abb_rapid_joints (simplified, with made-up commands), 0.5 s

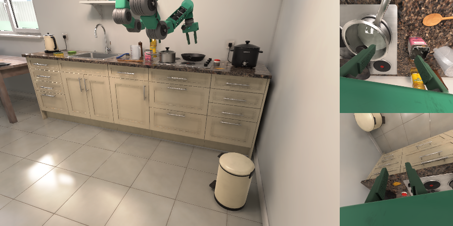R joints -24 -46 76 88 120 135 118, 374 -113 1152, 23 -7 -97, -50 85 -18, 44. L joints 36 -16 72 55 136 127 124, 417 535 1123, 14 8 -99, -42 91 2, 104. Torso joints 498. Base. Camera -606 -1290 1271, 51 76 -41, 84 -55 2
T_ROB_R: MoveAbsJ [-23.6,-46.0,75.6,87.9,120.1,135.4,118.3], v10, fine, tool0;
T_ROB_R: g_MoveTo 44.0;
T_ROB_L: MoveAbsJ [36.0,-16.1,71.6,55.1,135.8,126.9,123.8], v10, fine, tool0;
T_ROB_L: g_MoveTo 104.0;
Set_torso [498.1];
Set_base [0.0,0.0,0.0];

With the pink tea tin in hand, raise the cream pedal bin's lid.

T_ROB_R: MoveAbsJ [-18.8,-50.9,72.9,91.7,123.3,120.0,104.1], v150, fine, tool0;
T_ROB_R: g_MoveTo 0.0;
T_ROB_L: MoveAbsJ [46.5,-12.0,61.1,57.4,145.2,112.3,135.9], v300, fine, tool0;
